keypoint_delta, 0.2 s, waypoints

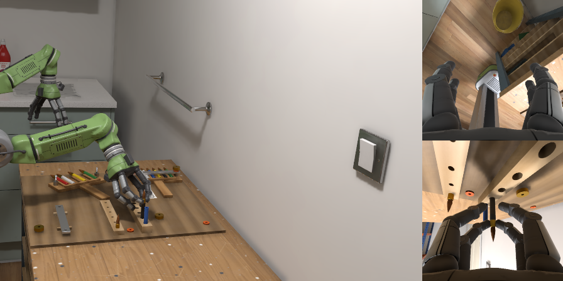R -149 625 1479, 55 70 -45, 63 0 78, 20, tips 18 -18 146, 18 18 147, -18 11 146, -18 -11 146. L -595 576 2106, 0 100 0, 90 0 -44, 126, tips 18 74 147, 18 -74 147, -18 -74 147, -18 74 147. Base. Camera 701, 3 27 96, 100 -9 0

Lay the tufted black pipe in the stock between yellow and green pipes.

R499484501497500497502501504t500499500m500483493r500517492 L500500500 B500500500
